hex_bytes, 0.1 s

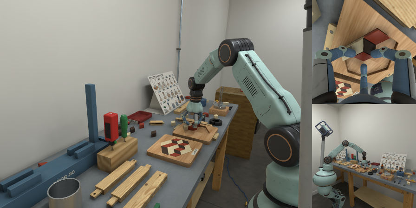R 228 450 1077, 0 100 -1, 88 -1 -47, 39, tips 0 -29 132, 23 13 132, -24 13 132. Base. Camera 487, 1 29 96, 100 -2 0

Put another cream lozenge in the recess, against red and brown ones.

7FE800785800800800AF2800824803800800800800800800800800800
